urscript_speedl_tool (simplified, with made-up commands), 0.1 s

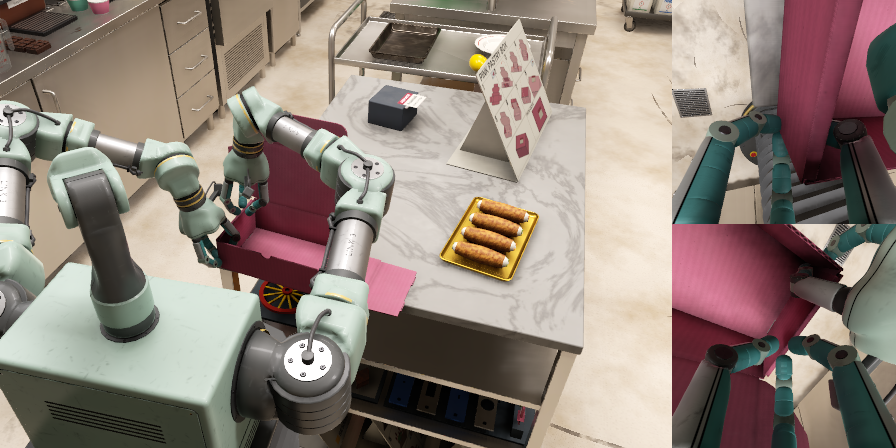R -198 759 1009, -17 98 7, -92 -18 36, 12, tips 0 -14 147, 12 7 146, -12 7 147. L -244 841 938, 26 97 -1, 94 -25 23, 8, tips 0 14 145, 10 -5 143, -7 -8 143. Base. Camera 867, 0 62 78, 100 0 0

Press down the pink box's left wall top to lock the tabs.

right: speedl(in_tool([-0.010, -0.005, 0.036, 0.00, 0.00, 0.04]), a=5)
right: rq_move(233)
right: set_thumb([0.000, 0.000, 0.000])
right: set_index([0.000, 0.000, 0.000])
right: set_middle([0.000, 0.000, 0.000])
left: speedl(in_tool([0.000, 0.000, 0.000, 0.00, 0.00, 0.00]), a=5)
left: rq_move(254)
left: set_thumb([0.000, 0.000, 0.000])
left: set_index([0.000, 0.000, 0.000])
left: set_middle([0.000, 0.000, 0.000])
set_base([0.000, 0.000, 0.00])
